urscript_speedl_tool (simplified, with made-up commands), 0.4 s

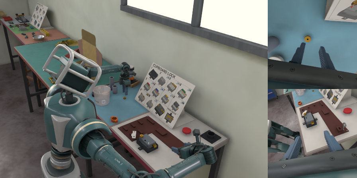R 238 828 949, -37 50 79, 90 0 43, 62. L -48 954 1707, 0 100 -1, 40 -1 -92, 38. Base. Camera 1024, 1 48 88, 100 -2 0

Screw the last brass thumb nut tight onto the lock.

right: speedl(in_tool([0.000, 0.000, 0.000, 0.00, 0.00, 0.00]), a=5)
right: rq_move(111)
left: speedl(in_tool([0.008, -0.036, 0.073, 0.00, 0.00, -0.18]), a=5)
left: rq_move(166)
set_base([0.000, 0.000, 0.000])
